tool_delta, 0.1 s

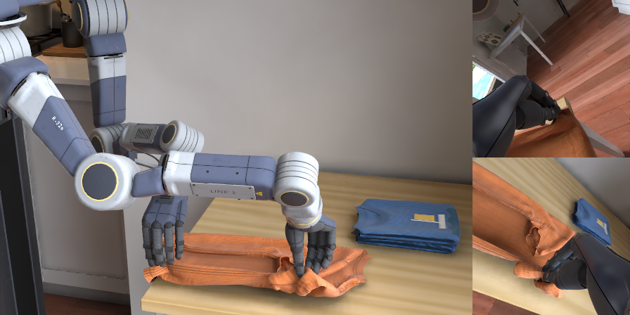R 107 630 1092, -2 100 -4, 33 4 94, 0, tips 14 40 125, 21 50 126, 3 52 125, -13 48 122, -28 49 109. L -158 654 1169, -3 99 -15, 21 15 97, 0, tips 15 -50 124, 23 -53 126, 4 -49 126, -13 -47 122, -28 -49 110. Base. Camera 707, 0 36 93, 100 1 0

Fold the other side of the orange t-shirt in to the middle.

R501517488501500500500t505534484i498482492m501492496r500500500l500501500 L499510492505501501500t505472485i497517492m501510494r500499500l500500500 B500500500
